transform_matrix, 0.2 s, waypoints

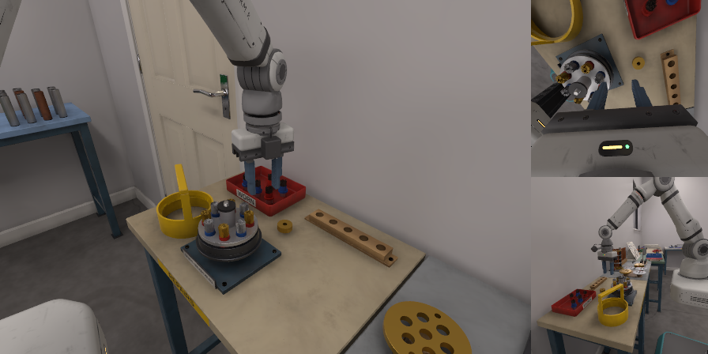R 506 254 942, 0 0 -100, 99 -13 0, 44. Base. Camera 227 -193 1243, 47 74 -47, 84 -54 -1
matrix: 0.127 0.992 -0.001 0.506 0.992 -0.127 -0.001 0.254 -0.001 -0.001 -1.000 0.942; gripper: 0.044
base: 0.000 0.000 0.000

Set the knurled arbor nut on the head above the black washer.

matrix: -0.062 0.998 0.003 0.542 0.998 0.062 0.001 0.254 0.001 0.003 -1.000 0.906
